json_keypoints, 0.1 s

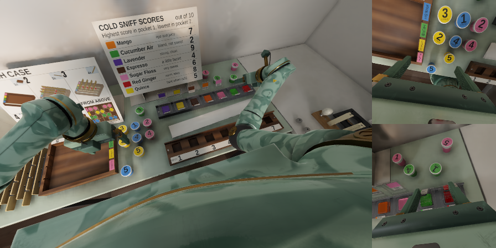R 529 -469 96, 65 1 -76, 1 -100 0, 69. L 341 200 142, 0 0 -100, 0 -100 0, 110. Base. Camera 127 -20 573, 44 -14 -89, -30 -95 0
{"right": {"points": [451.1, -469.7, 187.8, 528.3, -424.0, 96.4, 529.2, -513.2, 96.1]}, "left": {"points": [341.2, 200.8, 262.0, 341.3, 135.4, 142.2, 341.3, 265.4, 141.8]}, "base": [0.0, 0.0, 0.000]}

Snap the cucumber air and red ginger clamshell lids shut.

{"right": {"points": [433.8, -469.4, 161.3, 510.9, -423.7, 69.9, 511.8, -512.8, 69.6]}, "left": {"points": [341.4, 201.3, 262.0, 341.6, 135.9, 142.2, 341.6, 265.9, 141.8]}, "base": [0.1, 0.1, 0.000]}
